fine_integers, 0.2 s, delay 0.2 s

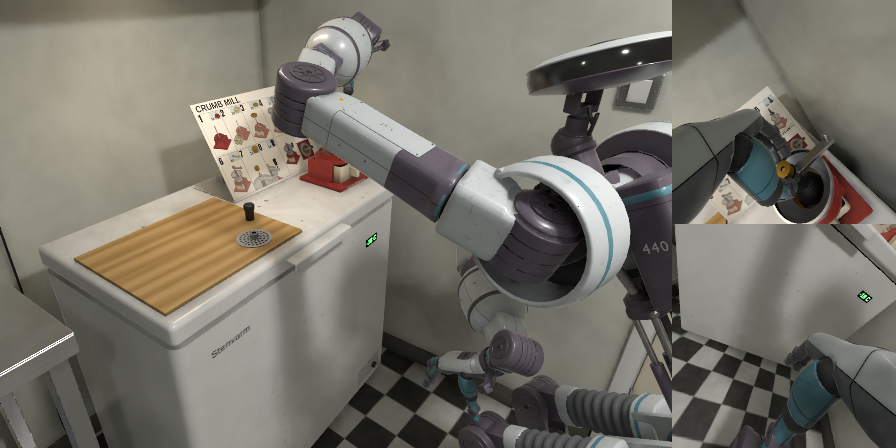R 250 131 521, 0 0 -100, 100 8 0, 119, tips 21 -14 152, 30 130 154, 6 130 155. L 916 17 1086, 1 0 -100, -99 -15 -1, 35, tips 22 -30 153, 33 -86 154, 9 -85 155. Base. Camera -237 824 1428, 72 -51 -47, -57 -82 1
24975,13092,52061,21245,23132,65,11900,2130,-1364,15189,2995,12963,15359,575,13029,15450,91626,1660,108580,-23787,20396,-98,3522,2203,-2992,15337,3325,-8569,15420,871,-8539,15452,0,0,0

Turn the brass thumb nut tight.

24945,13133,52059,21241,23128,63,11900,2124,-1353,15192,2996,12954,15362,572,13023,15453,91565,1941,108623,-23805,20392,-73,3516,2202,-2995,15323,3322,-8571,15418,869,-8553,15458,5,-15,-2
